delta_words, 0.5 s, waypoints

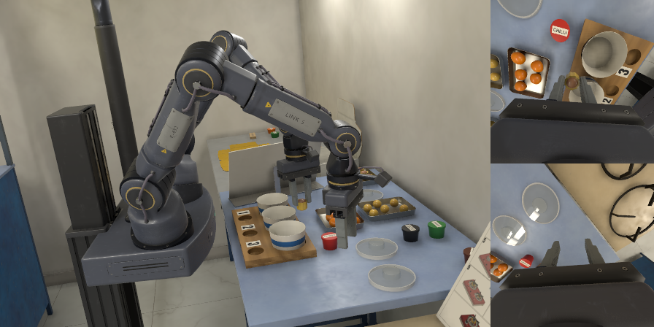R 170 481 953, 1 100 1, -50 1 -87, 49. L 102 503 1252, 1 100 -3, -95 0 -31, 29. Base. Camera 1472, -3 29 96, 99 11 0

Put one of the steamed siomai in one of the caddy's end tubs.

R right 0 L left 47 down 3 near 86 cw 8 close 2 B500500500
